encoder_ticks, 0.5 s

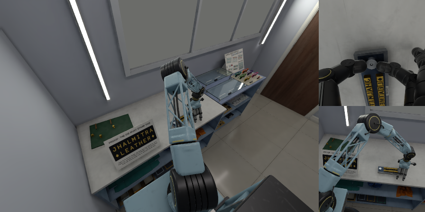R joints 23 63 -36 87 46 46 109, 568 -545 837, -2 0 -100, -99 12 2, 18, tips 0 -22 158, 30 95 176, 0 19 160, -30 95 176. Torso joints 575. Base. Camera 11 160 1731, 62 -37 -69, -52 -86 0
2314,2762,1634,3041,2570,2574,3289,18,0,-22,158,30,95,176,0,19,160,-30,95,176,575,0,0,2048

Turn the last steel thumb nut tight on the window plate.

2409,2718,1768,3049,2474,2522,2828,22,0,-24,158,30,95,176,0,21,160,-30,94,176,575,0,0,2048
